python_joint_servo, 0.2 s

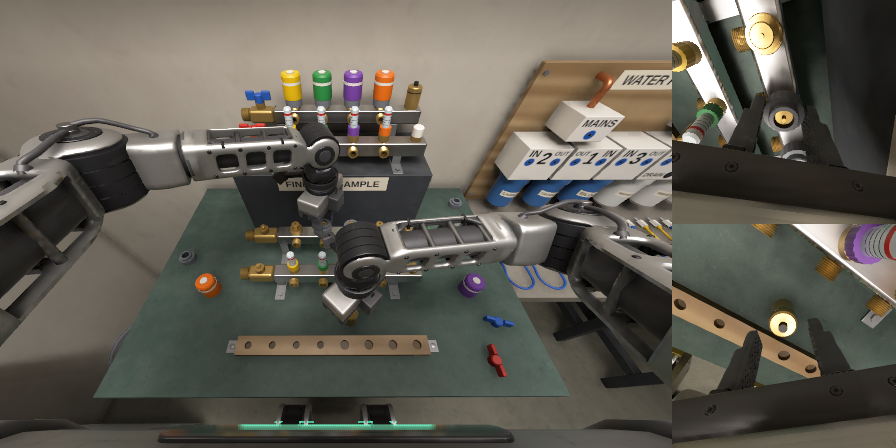R joints 62 23 -92 121 61 -92 53, 279 -33 876, 0 0 -100, 71 -71 1, 48. L joints 81 16 -95 83 82 -82 132, 463 30 915, 0 0 -100, 90 -44 0, 38. Torso joints 462. Base. Head 0 50. Camera 117 0 1331, 64 0 -77, 0 -100 0
right.servo_j([1.085, 0.401, -1.606, 2.106, 1.068, -1.610, 0.917])
right.gripper.move(0.048)
left.servo_j([1.411, 0.282, -1.653, 1.450, 1.433, -1.429, 2.299])
left.gripper.move(0.038)
torso.move(0.462)
base.move(0.000, 0.000, 0.000)
head.move(0.000, 0.874)

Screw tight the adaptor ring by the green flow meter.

right.servo_j([1.084, 0.401, -1.607, 2.104, 1.066, -1.609, 0.916])
left.servo_j([1.428, 0.280, -1.680, 1.450, 1.451, -1.409, 1.787])
left.gripper.move(0.028)
head.move(-0.001, 0.871)
